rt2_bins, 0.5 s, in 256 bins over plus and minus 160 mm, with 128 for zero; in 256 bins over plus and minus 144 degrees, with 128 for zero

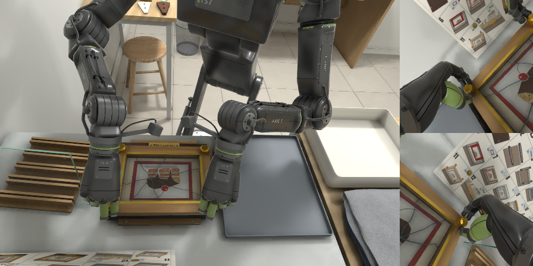R 620 -49 859, 8 -13 -99, 86 51 0, 24, tips 16 27 124, 24 68 126, 6 64 125, -11 42 56, -22 42 51. L 518 159 858, 0 0 -100, -99 -16 0, 24, tips 15 -28 124, 24 -66 125, 6 -68 125, -10 -43 56, -22 -41 51. Base. Camera 828 209 1452, -64 -20 -75, -39 92 9

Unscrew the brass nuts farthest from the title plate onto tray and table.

0 128 128 128 128 128 78 249 128 142 125 127 119 126 128 120 126 129 126 131 128 127 132 129 130 129 128 127 79 247 129 116 126 127 135 127 128 135 126 129 129 131 129 129 131 128 128 128
